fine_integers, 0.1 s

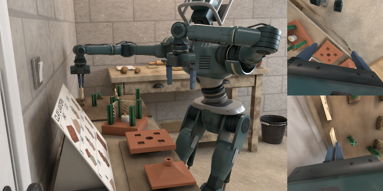R 444 -594 135, 1 -1 -100, -85 53 -2, 5. L 405 159 246, 0 0 -100, 0 100 0, 110. Base. Camera 1225 907 479, -62 -74 -24, -76 65 -3
44383,-59443,13527,-15288,27410,-259,550,40463,15926,24619,3,-31412,1,11000,0,0,0

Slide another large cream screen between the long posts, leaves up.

44436,-56318,17842,-14743,27683,-177,517,40446,15941,24624,1,-31415,7,11000,-7,-5,-1
